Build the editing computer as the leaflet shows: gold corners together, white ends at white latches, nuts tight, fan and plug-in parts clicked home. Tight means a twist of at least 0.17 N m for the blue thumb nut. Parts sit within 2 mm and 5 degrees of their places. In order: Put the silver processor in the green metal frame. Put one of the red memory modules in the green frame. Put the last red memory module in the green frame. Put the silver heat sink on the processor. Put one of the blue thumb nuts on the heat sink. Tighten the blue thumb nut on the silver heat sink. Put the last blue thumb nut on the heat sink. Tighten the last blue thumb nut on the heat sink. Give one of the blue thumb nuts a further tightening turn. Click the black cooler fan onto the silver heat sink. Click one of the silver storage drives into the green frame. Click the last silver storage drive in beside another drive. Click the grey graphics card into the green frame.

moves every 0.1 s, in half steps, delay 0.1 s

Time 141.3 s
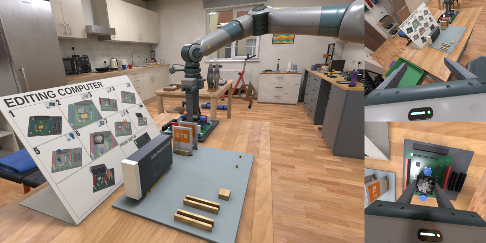C519 R509569458500600500539500592059e584471486 L498504252464562570593520530128e603477182

hold
R503524502
R502514501
R502504501
R502498501
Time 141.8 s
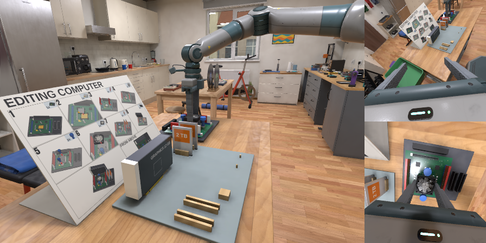C519 R510569458500600500539500592059e584472486 L498505251464561570593520530128e603477182

R502494501
hold
hold
hold
hold
R502498501
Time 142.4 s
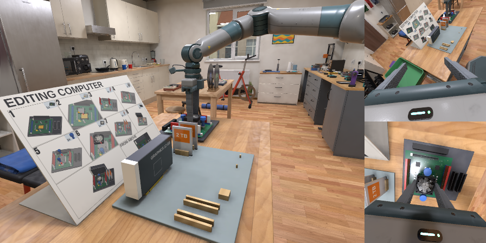C519 R510569458500600500539500592059e584471486 L498505252464562570593520530128e603477182

hold
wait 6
R502498501500500500511
hold
R502494501
R504490500
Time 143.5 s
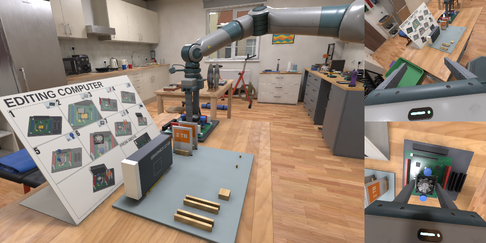C519 R509569458500600500539500592070e584471486 L498505252464562570593520530128e603477182

R504486500
R504474500
R503460499
R498438492503500507500
R494422480505500515500
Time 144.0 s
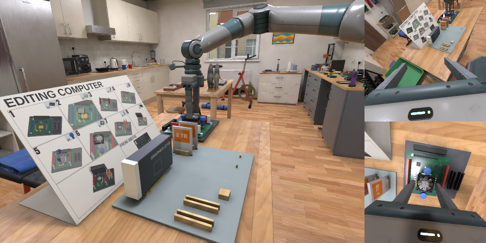C519 R509564458499600500539500592070e585469487 L498505252464562570593520530128e603477182

R490410460509500527500
R485408438510500537500
R480418412511502543500e508442488
R477434388511502543500
R475456372511502535500
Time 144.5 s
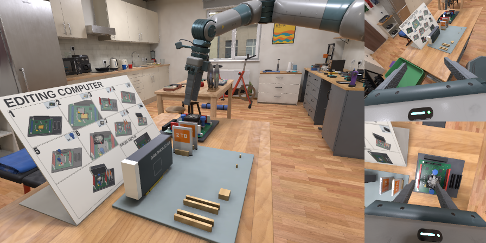C519 R506547446478597507540503592070e590459488 L498504252464562570593520530128e603477182

R476480366509500527500
R481500377510502518500e426482427
R488518395510502511500e423490420
R493526422509502508500
R496528450507500504500
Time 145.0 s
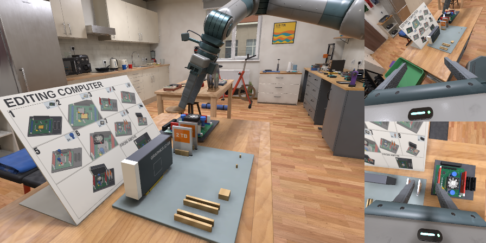C519 R502545421463591515541502591070e578453475 L498505251464562570593520530128e603477182

R498522473505500503500
R501514491
hold
hold
hold
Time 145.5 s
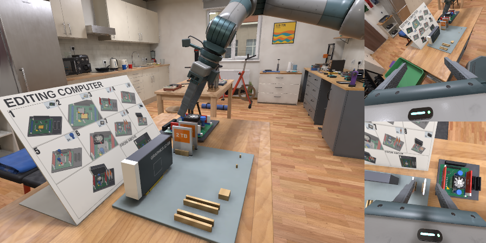C519 R501549416461590518541500591070e572454469 L498505252464562570593520530128e603477182

R503500499500500500460
R503504499500500500460
R503510502500500500471
R503524502
R505536503
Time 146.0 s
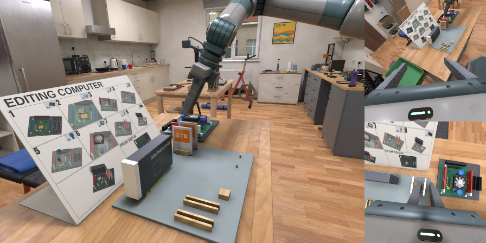C519 R501550416461590518541500591026e572454469 L498505251464562570593520530128e603477182

R505550503
R503556502e484534495
R504556500e484534495
R503546499e485530493
R503532502e490522496
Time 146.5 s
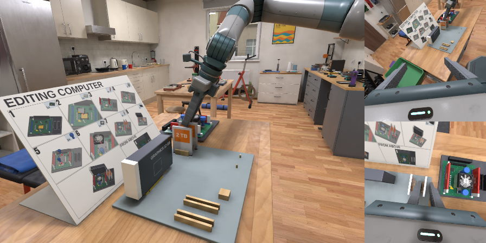C519 R502561416461590518541500591026e569460468 L498505252464562570593520530128e603477182

R503520502
hold
hold
R502500501
hold
hold
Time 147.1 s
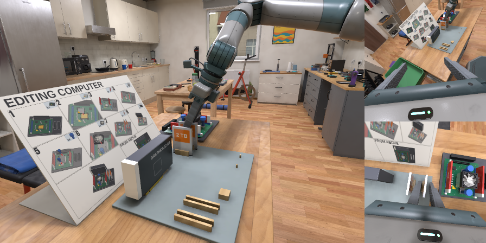C519 R502564416461590518541500591026e568463468 L498505252464562570593520530128e603477182

hold
R503498502498502499474
hold
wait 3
R502492501
R502484501
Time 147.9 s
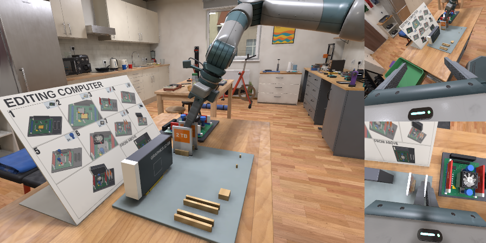C519 R502564416462591518542500591006e568463468 L498505252464562570593520530128e603477182

R503466502
R504450505499498502500
R507430519e529460521
R511420538496498502500e547456537
R517420566494498501500e568460557
